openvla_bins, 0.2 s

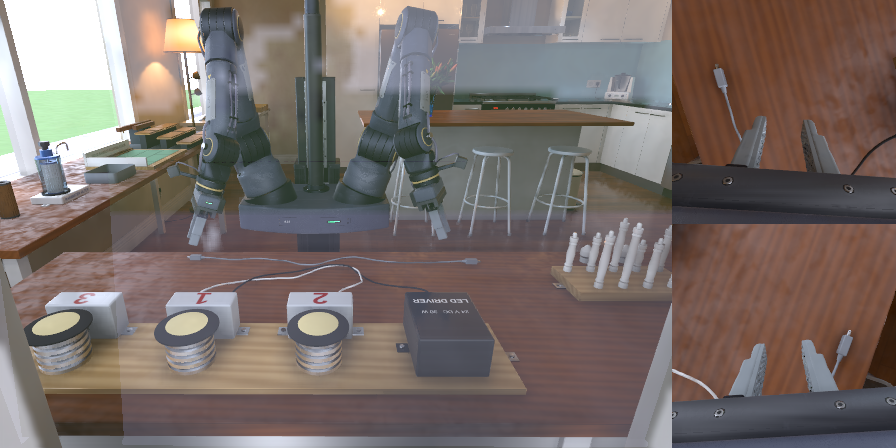R -350 32 1003, -36 92 18, -39 -32 87, 35. L 256 16 973, 36 92 18, -39 32 -86, 35. Base. Camera 482, -1 -94 -35

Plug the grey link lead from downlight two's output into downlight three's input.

122 126 149 129 155 140 81 154 129 149 128 100 118 81 128 128 128
